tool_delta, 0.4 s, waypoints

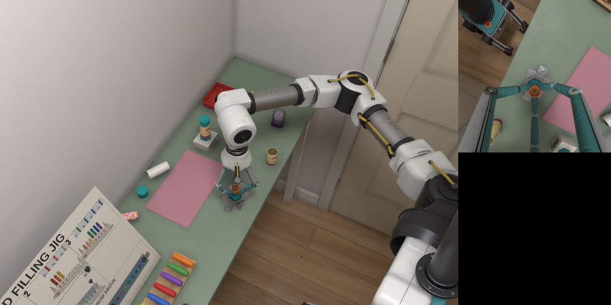R 23 1110 683, 0 100 0, -88 0 48, 20, tips 0 -16 199, 15 8 199, -14 9 199. Base. Camera 1161, 0 81 59, 100 0 0

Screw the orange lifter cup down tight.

R500500502500500627485t500513496i485493495m515489494 B500500500
